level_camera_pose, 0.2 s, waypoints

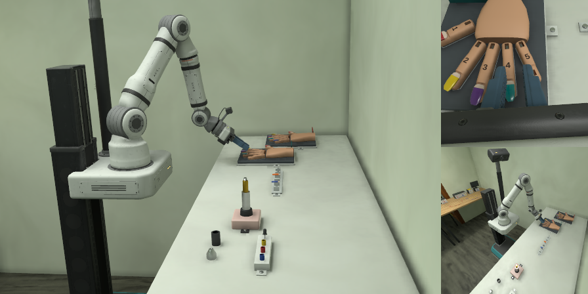R 82 512 1998, 80 60 -2, -2 -1 -100, 19. Base. Camera 581, -1 25 97, 100 4 0
R520628749580560498498499400019 B500500500

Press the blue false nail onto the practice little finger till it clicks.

R522626743580560497497499400022
